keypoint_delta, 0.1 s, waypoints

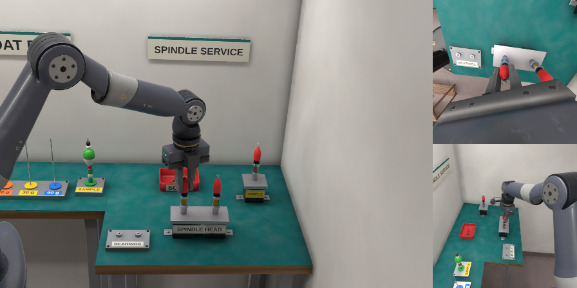R -38 770 1188, 0 100 0, 88 0 48, 19. Base. Camera 921, 3 48 88, 100 -6 0

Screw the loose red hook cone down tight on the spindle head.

R500501502515499521486499475 B501500501
